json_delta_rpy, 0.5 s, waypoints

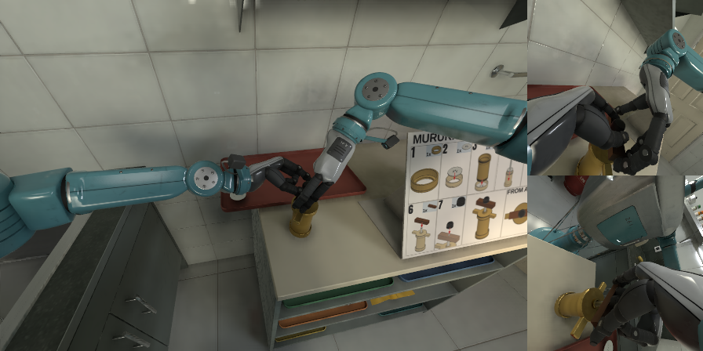R 469 -171 151, 24 28 -93, -76 65 0, 92, tips 15 -8 124, 24 98 127, 6 101 125. L 473 -164 163, -46 -82 -34, -87 49 0, 13, tips 16 -27 125, 16 -67 126, 6 -43 74. Base. Head -10 40. Camera 183 -15 456, 75 -13 -64, -17 -98 0

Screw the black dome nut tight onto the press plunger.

{"right": {"position": {"x": 0.2, "y": 0.2, "z": 0.0}, "grip": 0.73, "thumb": {"thumb_x": 0.5, "thumb_y": 20.4, "thumb_z": 3.8}, "index": {"index_x": -0.8, "index_y": -4.0, "index_z": 0.8}, "middle": {"middle_x": 0.0, "middle_y": -12.6, "middle_z": -0.1}}, "left": {"position": {"x": 0.2, "y": 0.1, "z": 0.0}, "grip": 0.00, "thumb": {"thumb_x": 2.0, "thumb_y": -25.8, "thumb_z": -9.0}, "index": {"index_x": 3.9, "index_y": 28.3, "index_z": -10.0}, "middle": {"middle_x": 0.0, "middle_y": 0.0, "middle_z": -3.0}}}
